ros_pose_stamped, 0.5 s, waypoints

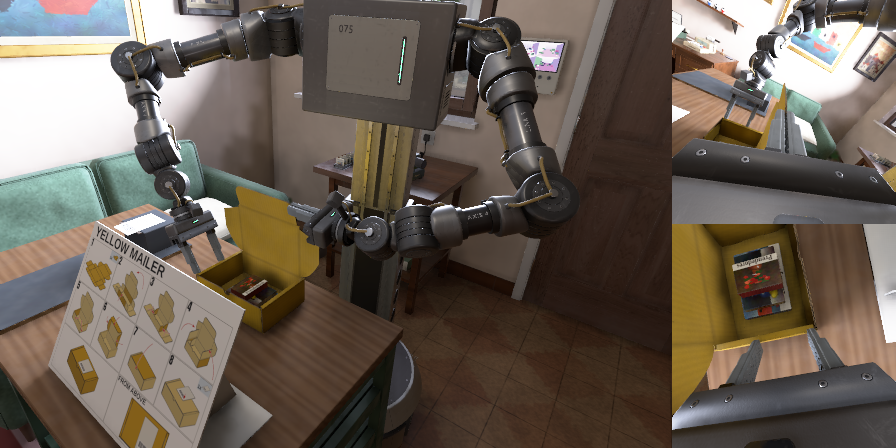R 444 -256 76, 10 47 -88, 98 -21 0, 63. L 403 -31 255, -21 -98 0, -95 21 23, 2. Base. Camera 1102 347 629, -83 -33 -46, -39 92 4
right_pose: {position: {x: 0.4436, y: -0.2563, z: 0.0764}, orientation: {x: -0.752, y: -0.611, z: -0.192, w: 0.155}}
right_gripper: {position: 0.0633}
left_pose: {position: {x: 0.4034, y: -0.0312, z: 0.2546}, orientation: {x: 0.504, y: -0.494, z: 0.378, w: 0.599}}
left_gripper: {position: 0.0017}
base: {forward: 0.0000, left: 0.0000, turn_left: 0.000}

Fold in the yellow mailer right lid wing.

right_pose: {position: {x: 0.4436, y: -0.2578, z: 0.0721}, orientation: {x: -0.754, y: -0.611, z: -0.187, w: 0.149}}
right_gripper: {position: 0.0636}
left_pose: {position: {x: 0.4342, y: -0.0399, z: 0.2246}, orientation: {x: 0.680, y: -0.192, z: 0.048, w: 0.706}}
left_gripper: {position: 0.0000}
base: {forward: -0.0001, left: 0.0000, turn_left: 0.000}
